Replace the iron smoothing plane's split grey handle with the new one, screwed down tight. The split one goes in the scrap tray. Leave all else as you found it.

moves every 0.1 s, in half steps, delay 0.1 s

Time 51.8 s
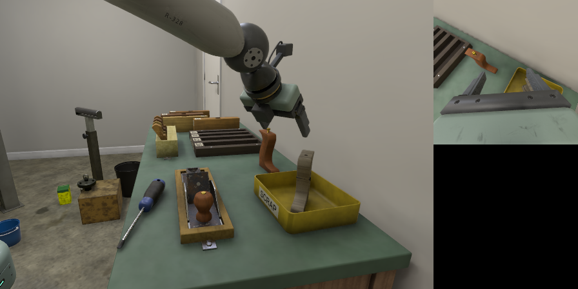C517 R536536396549572549571500429091e432468322

R476494588497536497500e457504596
R476494588502536493500
R476496586505536491500
R480506575507534489500
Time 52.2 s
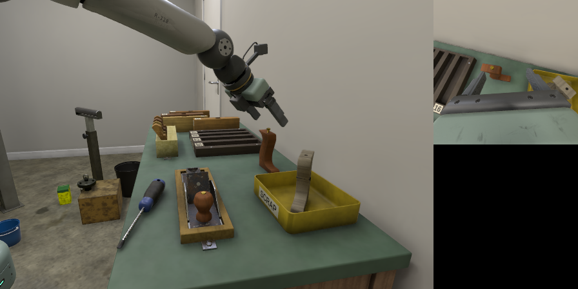C517 R531534415562570534549499413091e423469344

R491520556505530491500
R501526533505524493500
R504528512503516495500
R506518501
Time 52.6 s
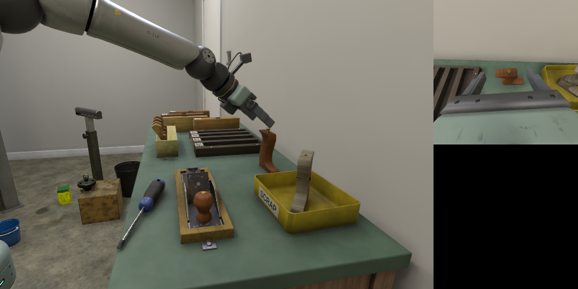C517 R529538426573565523530500405091e414476363

R503508500
hold
hold
R507512502500500500490
